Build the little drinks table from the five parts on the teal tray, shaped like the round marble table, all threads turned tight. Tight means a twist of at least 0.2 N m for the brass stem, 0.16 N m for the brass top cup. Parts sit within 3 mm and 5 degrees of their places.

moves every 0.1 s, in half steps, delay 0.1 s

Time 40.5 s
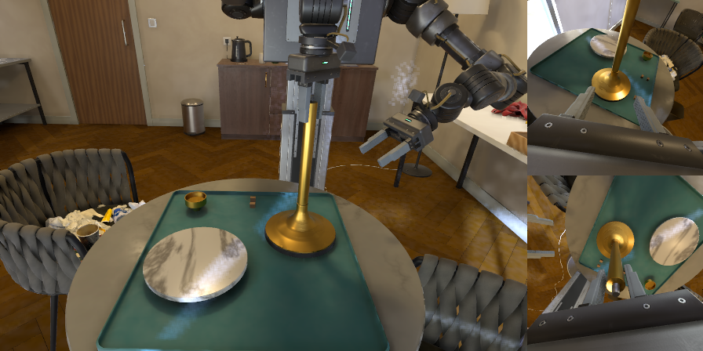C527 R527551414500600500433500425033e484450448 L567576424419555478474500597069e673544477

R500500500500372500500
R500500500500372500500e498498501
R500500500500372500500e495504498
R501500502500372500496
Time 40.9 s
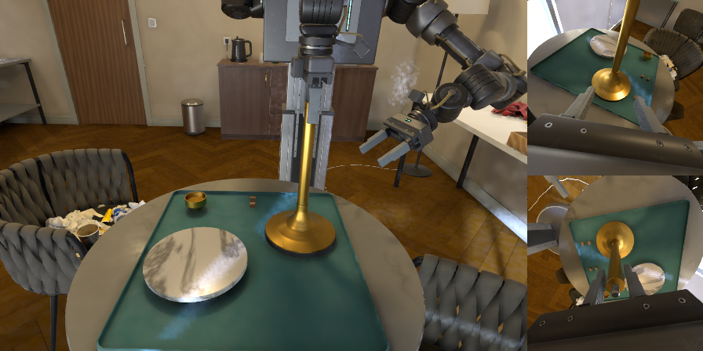C527 R527551413500600500517500401033e484450448 L567576424419555478474500597069e673544477

R498500501500372500500
R498498501500380500500
R500498500500422500500
R500500500500468500500
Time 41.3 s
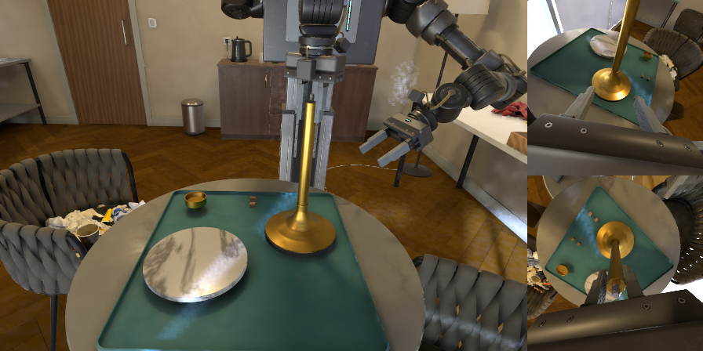C527 R527551413500600500587500450029e486448449 L567576424419555478474500597069e673544477

hold
hold
hold
hold
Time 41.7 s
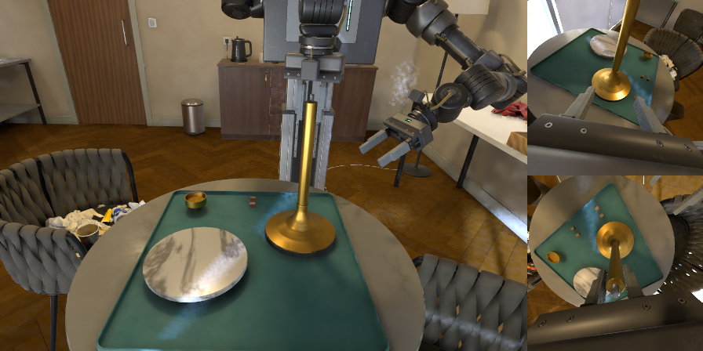C527 R527551413500600500593500463029e487447450 L567576424419555478474500597069e673544477

hold
R501500502500548500490
R500500500500598500500
R500500500500624500500
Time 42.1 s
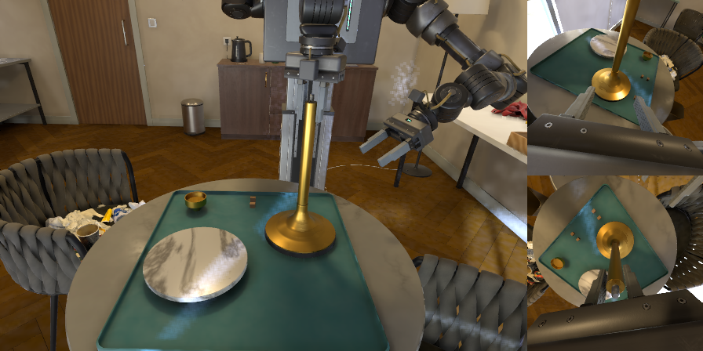C527 R528551414500600500583500444029e486448449 L567576424419555478474500597069e673544477

R497500499500626500500
R497500499500626500500
R496500502499624498500
R496500502499626498490
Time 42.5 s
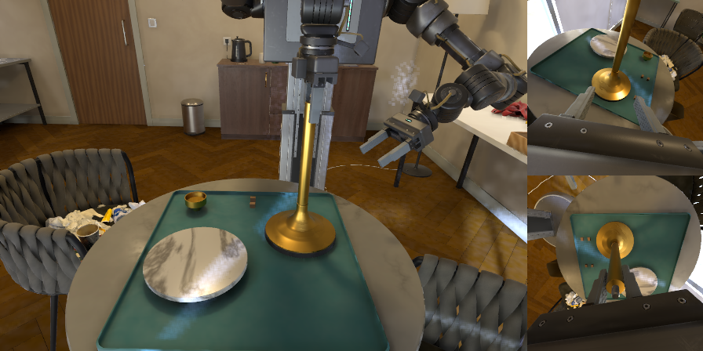C527 R528551413499600500510500400025e482453447 L568577424419555478474500597069e673544477

R496500502500626500500
R497500504500624500500
R497500504499624498500
R497500504499626498500e487522493
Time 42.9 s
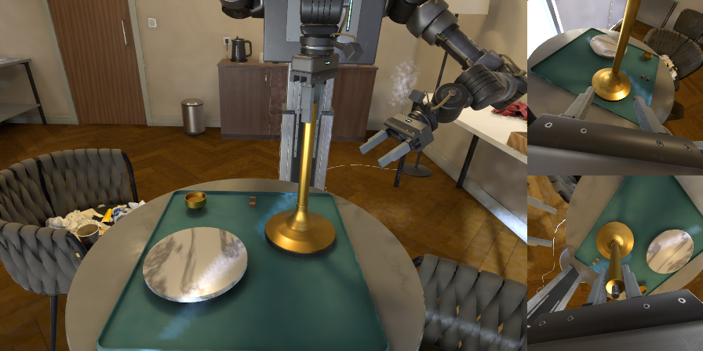C527 R528551413500600500422500437025e478461444 L567577424419555478474500597069e673544477

R498500505500626500500e496502500
R498500505500626500500
R498500505500626500500e498500501
R500500504500626500500
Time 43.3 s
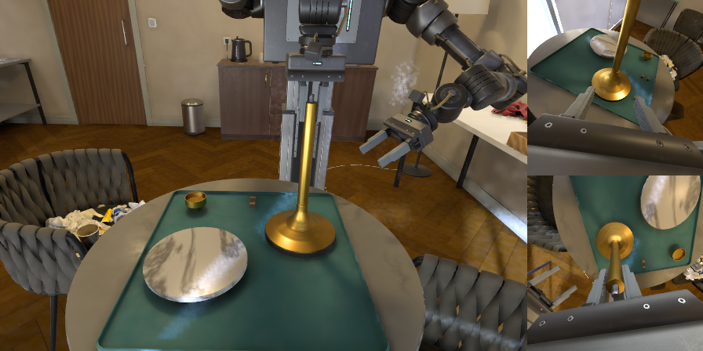C527 R527551413500600500400500509025e478462444 L567577424419555478474500597069e673544477

R500500504500624500500e501494502
R500500504500624500500e501494502
R502500504500624500500e501494502
R502500504500624500500e500502500
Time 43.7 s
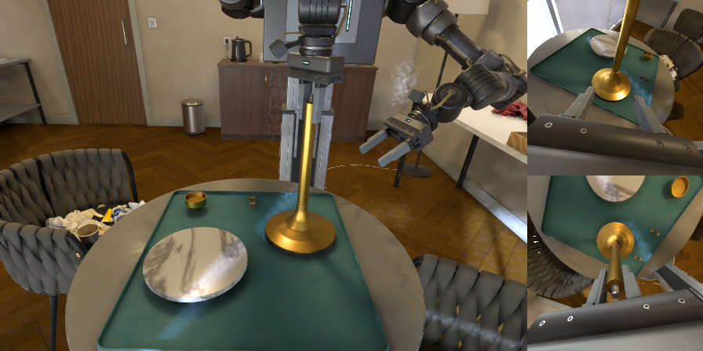C527 R527551413500600500444500583025e478462444 L567576424419555478474500597069e673544477

R502500504500624500500e500500500
R502500504500626500500e500500500
R502500504500626500500e497502499
R503500501499626498500e500498500
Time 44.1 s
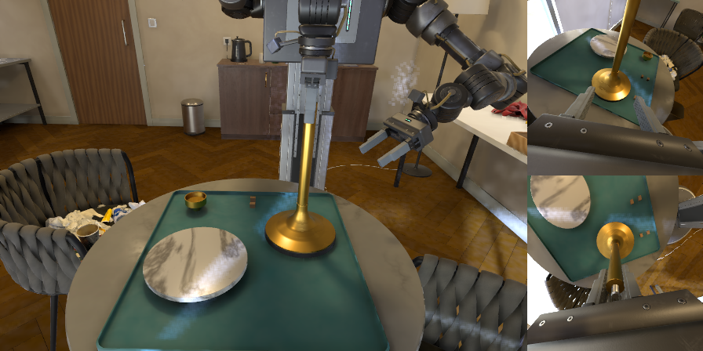C527 R527551413499600500528500596025e478462444 L567576424419555478474500597069e673544477

R503500501499624498500e500500500
R503500501500624500500
R503500501500616500500e497506499
R500500500500576500500
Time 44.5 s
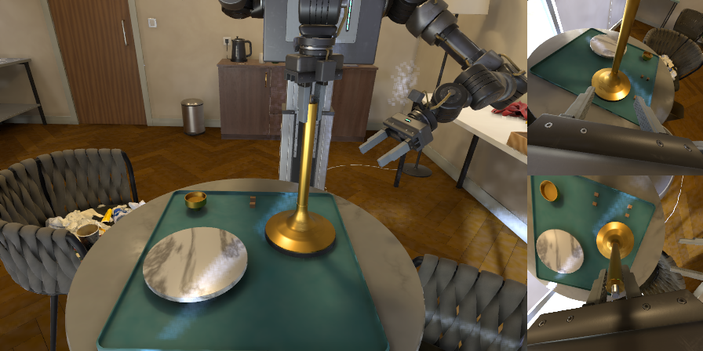C527 R527551414500600500592500540025e478463444 L567576424419555478474500597069e673544477

R500500500500532500500
hold
hold
R500500500500502500512
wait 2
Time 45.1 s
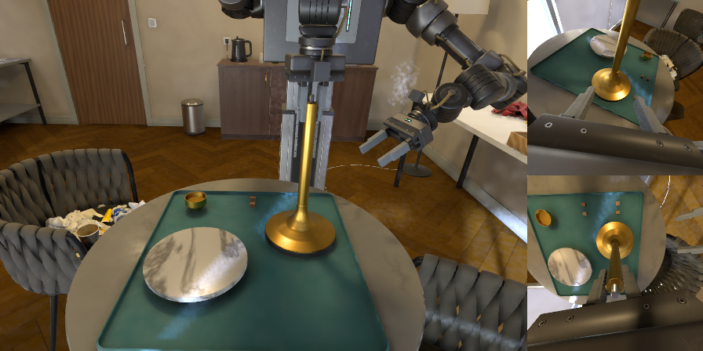C527 R527551414500600500598500519025e477463444 L567576424419555478474500597069e673544477

hold
R500496500500498500540
R501472502500484500540
R499442503500468500537e499452516
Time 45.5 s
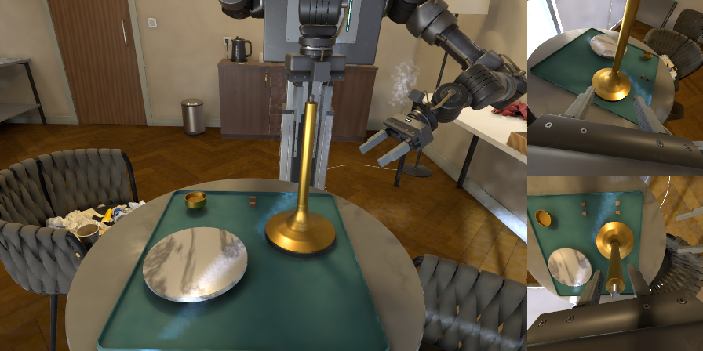C527 R527551413500600500598500520058e478462444 L567576424419555478474500597069e673544477

R489418505500446500500e493430526
R474412511500432500500e479424533
R445438523500426500500e447440533
R415476536500426500500e417462531
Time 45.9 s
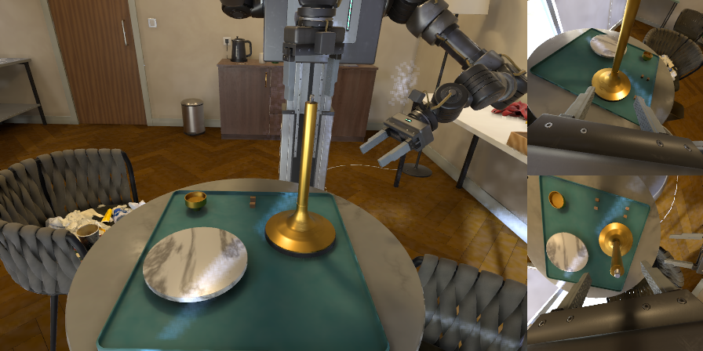C527 R525537414500600500587500550088e476451448 L567576424419555478474500597069e673544477

R397504540500430500500e401480530
R393516540500432500500e402492531
R399526540500430500500e406502531
R406538540500430500500e413512528
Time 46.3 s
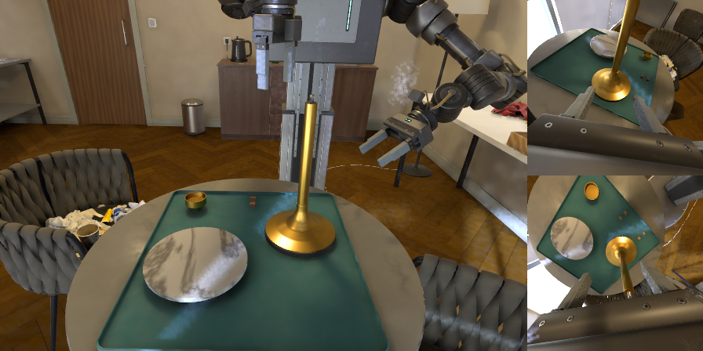C527 R506535422500600499551501586088e457445455 L567576424419555478474500597069e673544477

R413554537501428502500e422520523
R419568534501428502500e435530517
R428580530501430502500
R435588526500432500500
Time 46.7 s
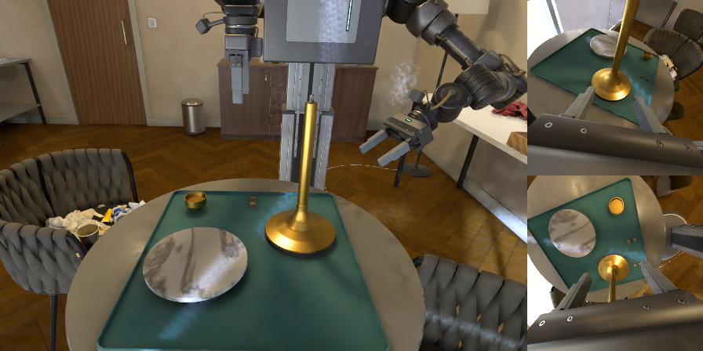C527 R488546430500600499504501600088e441449459 L567576424419555478474500597069e673544477

R441592525500432500500e445572503
R443592524500432500500e443580506
R441592525500434500500e441592512
R442592522500434500500e442592518
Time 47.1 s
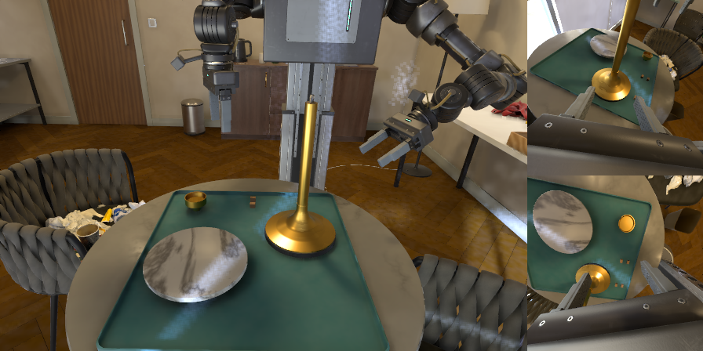C527 R476564435500600500457500590088e430463461 L567576424419555478474500597069e673544477

R444594522500434500500e448590522
R446594522498432501500e461578520
R454596519498434501500e464584522
R460600518498434501500
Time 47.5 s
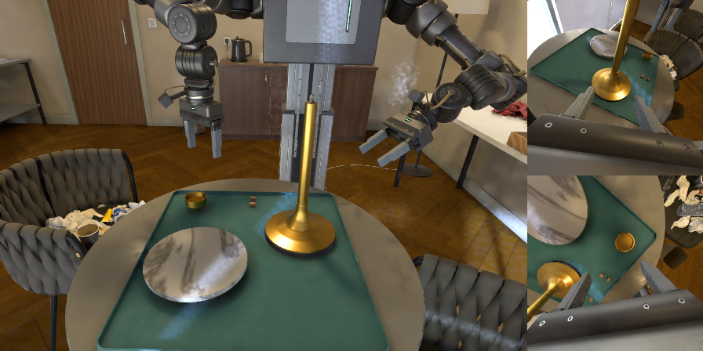C527 R464583439500600500421500561088e419481464 L567576424419555478474500597069e673544477

R471596513500440500500
R480580505498448501500e494564510
R491558504498462501500
R494538505500474500500
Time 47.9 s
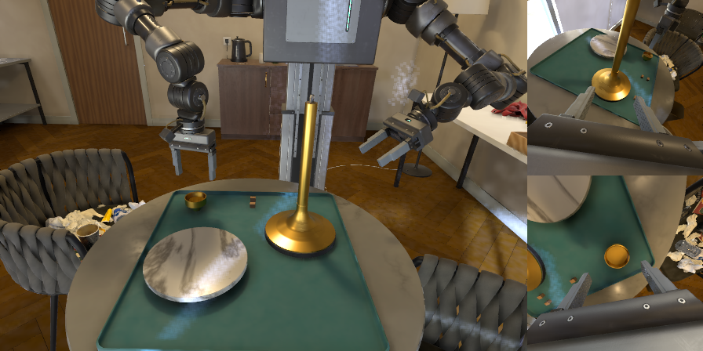C527 R458602442500600500403500523088e416496467 L567576424419555478474500597069e673544477

R496518502
hold
hold
hold
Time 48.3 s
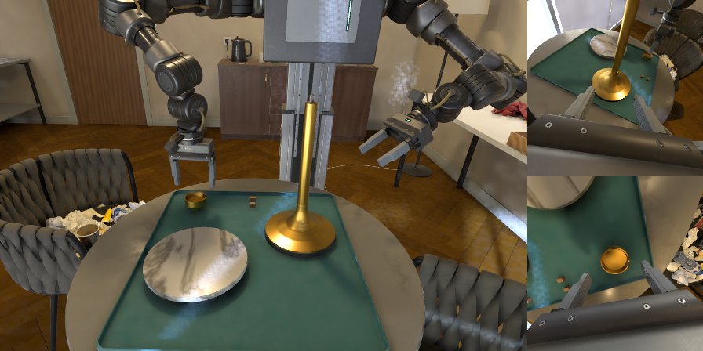C527 R457608443500600500401500512088e416500468 L567576424419555478474500597069e673544477

R501522497
R502546495
R500558496
R502556495497500499500
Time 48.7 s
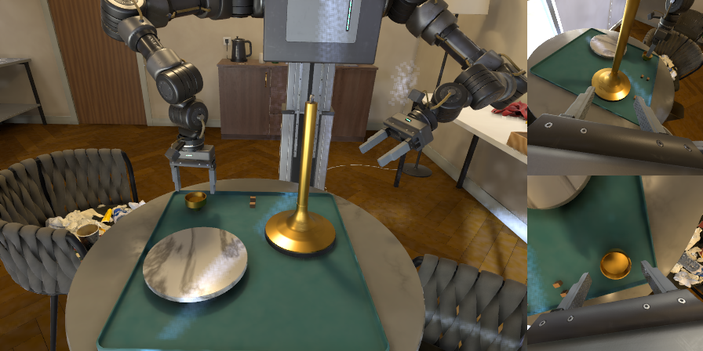C527 R457614442500600500401500512088e417503467 L567576424419555478474500597069e673544477

R501544497
R501528497498500501467
R499516498500500500500
R500510500
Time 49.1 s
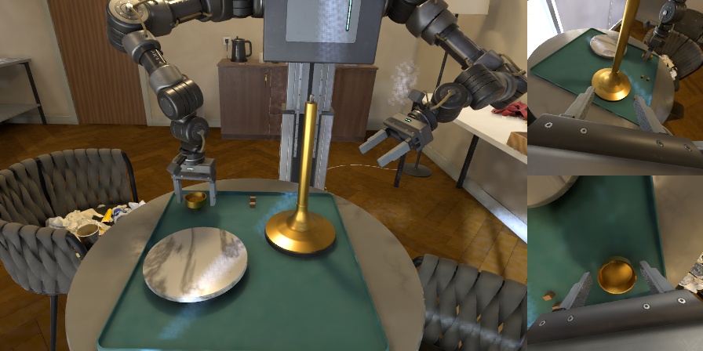C527 R457622441500600499401500512077e420509466 L567576424419555478474500597069e673544477

hold
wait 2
R503502501500500500492
hold
hold
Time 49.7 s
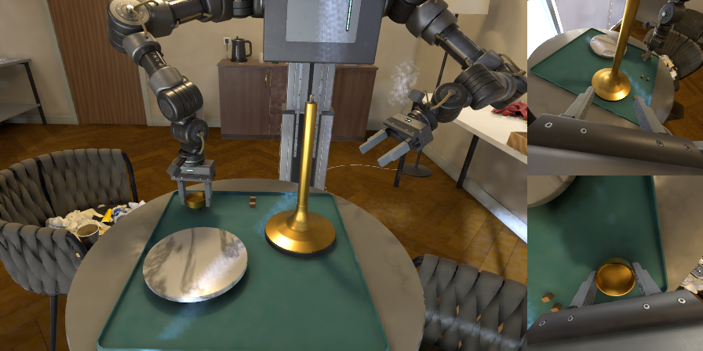C527 R457622441500600500401500512060e420510466 L567576424419555478474500597069e673544477

R504474500500482500500
R508442498500464500500
R511410495500448500500
R516394496500440500500e496418491
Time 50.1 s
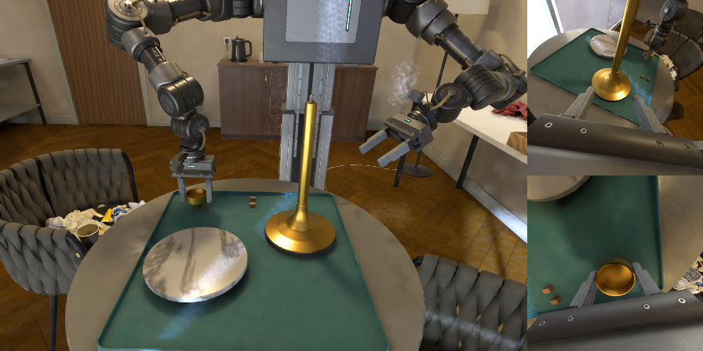C527 R458617441500600499400500500060e419506466 L567577424419555478474500597069e673544477

R525386492500432500500
R530388489500430500500
R539392485503430501500
R545394482503432501500
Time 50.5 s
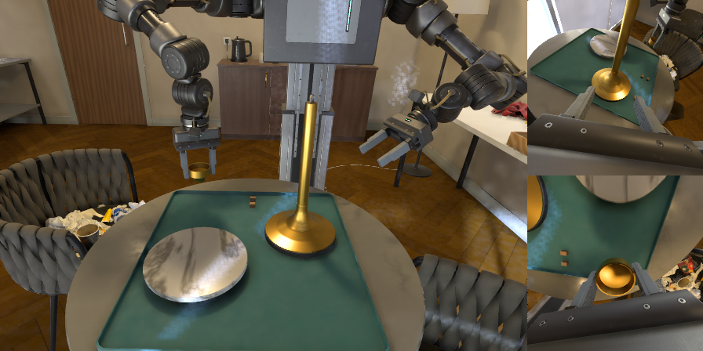C527 R462596439500600499410500456060e419490464 L567576424419555478474500597069e673544477

R549398482500432500500
R553398480500432500500
R553400480500432500500e541424484
R555400479500432500500e545422487
